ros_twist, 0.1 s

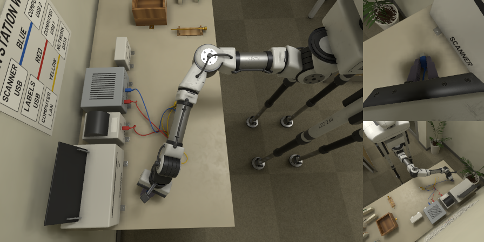R 836 388 20, 45 34 -83, 86 -42 30, 17. Base. Camera 688 420 890, 0 -35 -94, -100 3 -2

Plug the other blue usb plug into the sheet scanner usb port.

twist: {linear: {x: 0.012, y: -0.010, z: -0.008}, angular: {x: 0.22, y: 0.54, z: 0.00}}
gripper: {position: 0.014}
cmd_vel: {linear: {x: 0.000, y: 0.000}, angular: {z: 0.00}}
